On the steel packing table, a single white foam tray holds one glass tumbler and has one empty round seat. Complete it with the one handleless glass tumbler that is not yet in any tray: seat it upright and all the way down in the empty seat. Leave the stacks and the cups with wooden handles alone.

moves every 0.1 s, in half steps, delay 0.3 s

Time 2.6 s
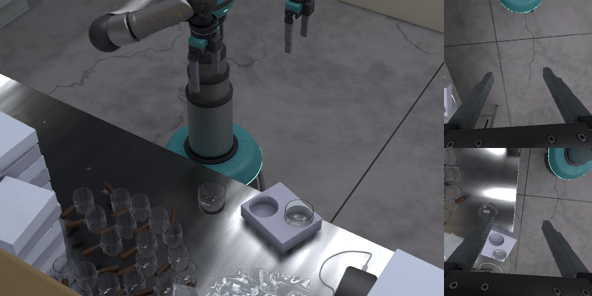C544 R480793612500600500554499584080e421763622 L543806670500600500553500585080e572754730

hold
R499510494498502498500
R498528484493504493500
R496552470488508488500
R494572458485510482500
R493586448483512478500
R492592445479514479500
R492594445477514477500e463566556
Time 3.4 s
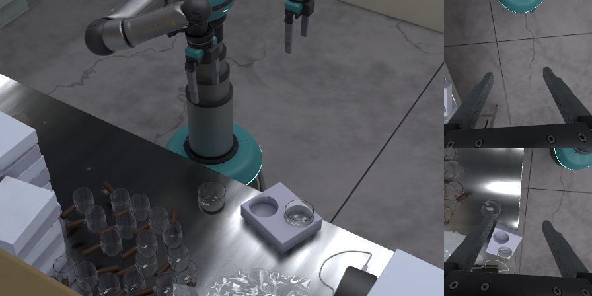C544 R479806605511599491559501581080e415770626 L543806670500600500553500585080e572754730

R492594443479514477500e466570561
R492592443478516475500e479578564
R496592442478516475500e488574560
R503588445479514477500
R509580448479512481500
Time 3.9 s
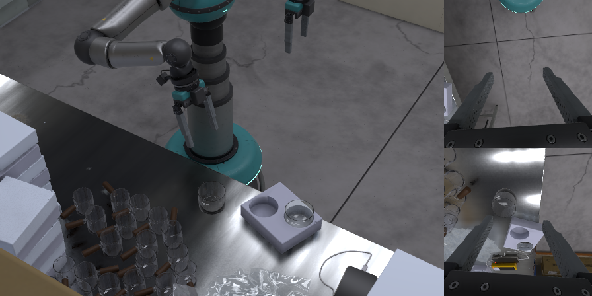C544 R477829591527592471570502572080e405789642 L543806670500600500553500585080e572754730

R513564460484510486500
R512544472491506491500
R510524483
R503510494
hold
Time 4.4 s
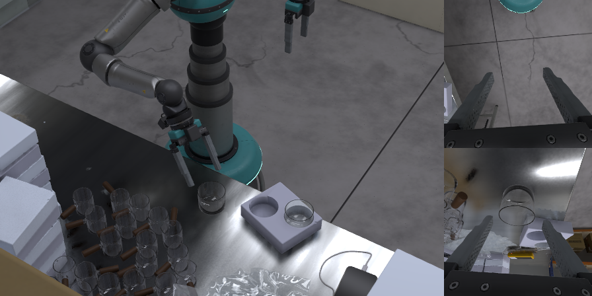C544 R480848579537581455577500564080e407801650 L543806670500600500553500585080e572754730

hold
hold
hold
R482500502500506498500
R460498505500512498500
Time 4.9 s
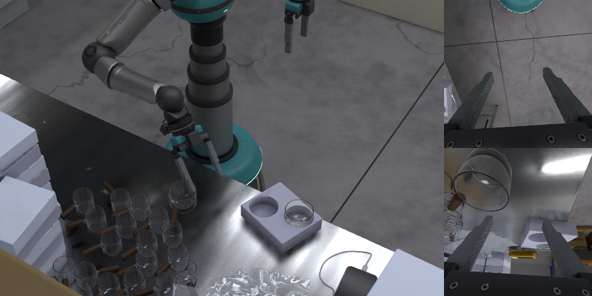C544 R480850579537581455577500564080e407801649 L543806670500600500553500585080e572754730

R441498508500516500500
R430498508500520500500
R440500506500518500500
R458500504500512500500
R478500501500506500500
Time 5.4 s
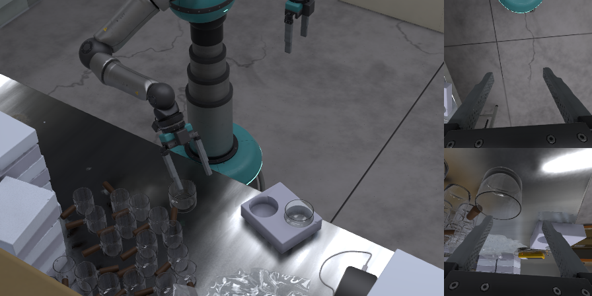C544 R468849580532581451584500554080e403803658 L543806670500600500553500585080e572754730

hold
hold
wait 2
R501506496
R503512492
R504516487
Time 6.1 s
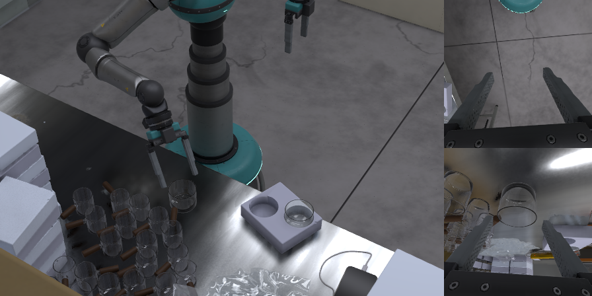C544 R462849580529581449587500549080e402803662 L543806670500600500553500585080e572754730

R506518485
R506520487
R506520487
R507518489
R505514491
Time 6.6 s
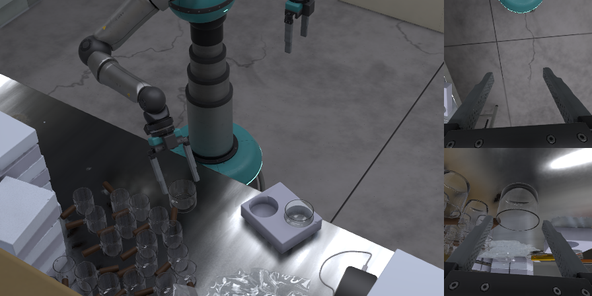C544 R464854577529581449587500550080e404804660 L543806670500600500553500585080e572754730

hold
hold
R500500500500500500460
R500500500500500500460
R500500500500500500460
R500500500500500500460
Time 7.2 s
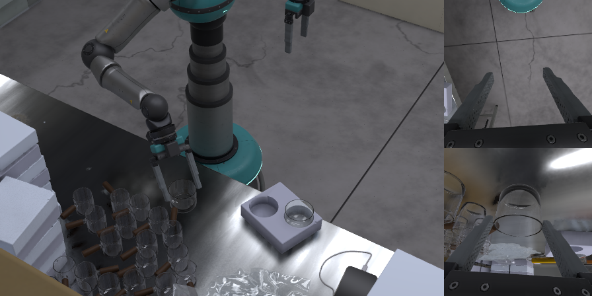C544 R465857576529581449587500550080e405805658 L543806670500600500553500585080e572754730

R500500500500500500490
R500500500500500500490
R500500500500500500490
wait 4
R504480499
R510458499
R522436495
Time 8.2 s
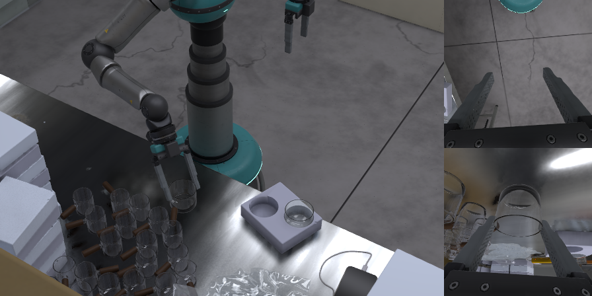C544 R465857576529581449587500550070e405805658 L543806670500600500553500585080e572754730

R535420491500498500500
R559422488500496500500e516468439
R579436485500496500500
R594460481500496500500
R600482478
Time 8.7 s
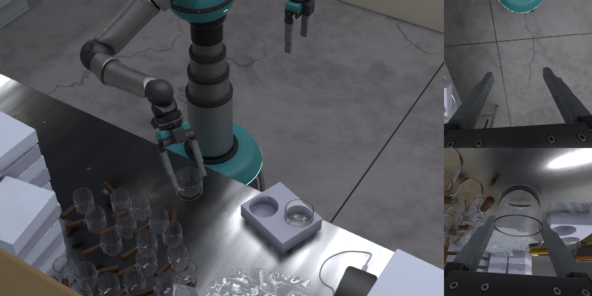C544 R473840574530581449586500551070e407800649 L543806670500600500553500585080e572754730

R598494478500498500500
R592498479498496500500
R582504479
R574510480
R564514483
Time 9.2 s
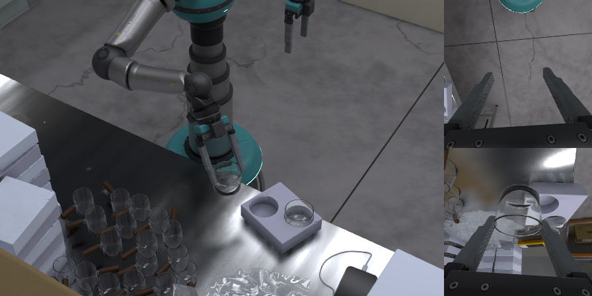C544 R500835569531581450584500554070e421790628 L543806670500600500553500585080e572754730

R551518491
R530516496500498500500
R512508498
hold
hold
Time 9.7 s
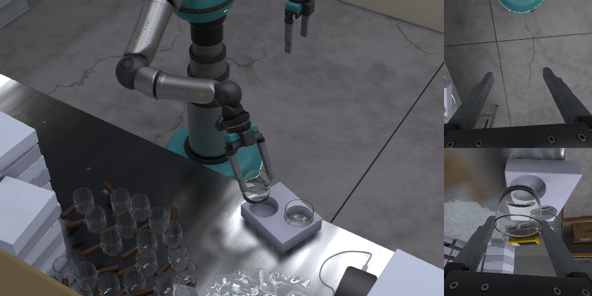C544 R516838565532581451583500555070e435794623 L543806670500600500553500585080e572754730

R508512501
R516524498
R518532498
R512536498
R506536499
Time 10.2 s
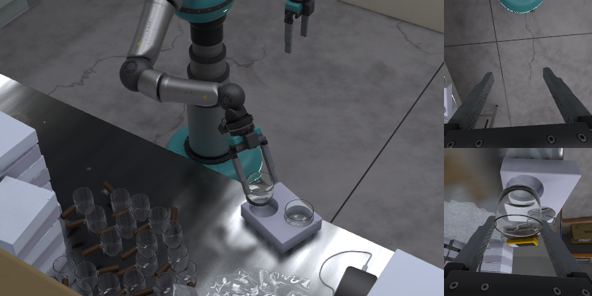C544 R518841565532581451583500555070e438797624 L543806670500600500553500585080e572754730

R502536500
R500534500
R499544504
R499546504
R499540504
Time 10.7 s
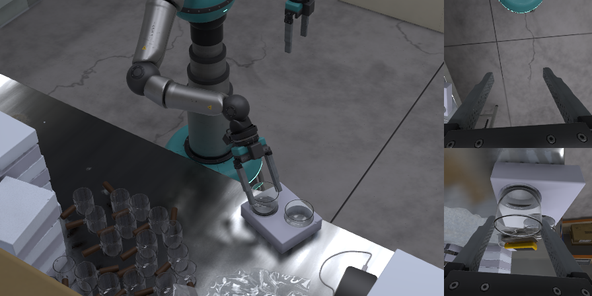C544 R520849564533580450583500555070e440801625 L543805671500600500553500585080e572754730

R499534504
R499530504
R499524504
hold
hold
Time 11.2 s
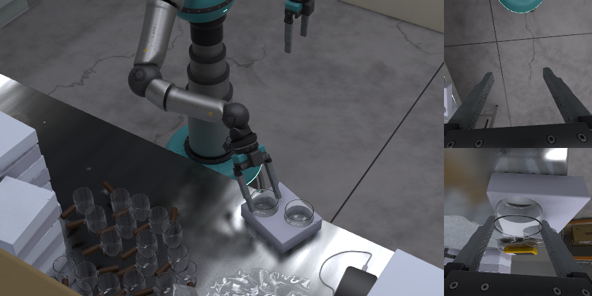C544 R520855564533580450583500555070e441803627 L543806670500600500553500585080e572754730

R499510504
R499504504502500502510
R499502504
hold
hold
R498498500
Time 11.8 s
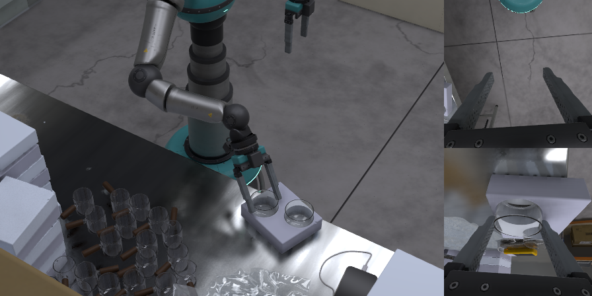C544 R520855565533581451584500555080e441803627 L543806670500600500553500585080e572754730

R497484505
R493466511
R487448520
R482436531
R479436537
